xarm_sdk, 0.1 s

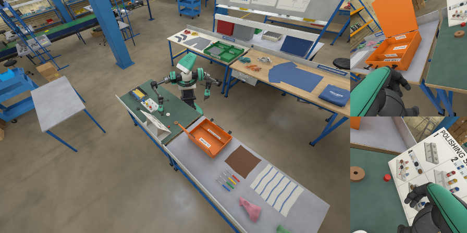R 585 -393 131, 0 0 -100, 99 -16 0, 44, tips 15 17 124, 24 76 125, 6 76 125, -10 40 66, -21 40 59. L 450 203 182, 6 -19 -98, -98 19 -9, 23, tips 15 -21 124, 15 -73 125, 6 -43 74, -10 -40 66, -21 -39 60. Base. Camera 1903 -119 1656, -63 -6 -78, 5 99 -12
right.set_servo_cartesian([584.7, -392.7, 131.2, -179.8, 0.1, 80.9])
right.set_gripper_position(393)
right.move_thumb(14.8, 17.0, 124.4)
right.move_index(23.7, 76.4, 125.4)
right.move_middle(6.1, 76.4, 125.4)
right.move_ring(-10.2, 40.0, 65.8)
right.move_little(-21.1, 39.5, 59.2)
left.set_servo_cartesian([449.9, 203.2, 182.4, -174.6, -10.0, -101.7])
left.set_gripper_position(200)
left.move_thumb(14.8, -20.5, 124.3)
left.move_index(15.3, -72.9, 125.4)
left.move_middle(6.3, -43.4, 74.1)
left.move_ring(-9.5, -40.0, 66.2)
left.move_little(-21.3, -39.3, 59.9)
base.move(0.0, 0.0, 0.0)

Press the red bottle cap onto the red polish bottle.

right.set_servo_cartesian([608.7, -379.0, 128.8, -179.8, 0.1, 83.4])
right.set_gripper_position(390)
right.move_thumb(14.7, 17.3, 124.4)
right.move_index(23.7, 76.2, 125.4)
right.move_middle(6.1, 76.3, 125.4)
right.move_ring(-10.2, 39.9, 65.8)
right.move_little(-20.8, 39.5, 59.1)
left.set_servo_cartesian([450.0, 203.2, 182.6, -174.6, -10.0, -101.7])
left.set_gripper_position(198)
left.move_thumb(15.0, -20.4, 124.3)
left.move_index(15.2, -73.0, 125.4)
left.move_middle(6.3, -43.4, 74.2)
left.move_ring(-9.6, -40.2, 65.5)
left.move_little(-21.1, -39.2, 59.3)
base.move(0.0, 0.1, 0.0)
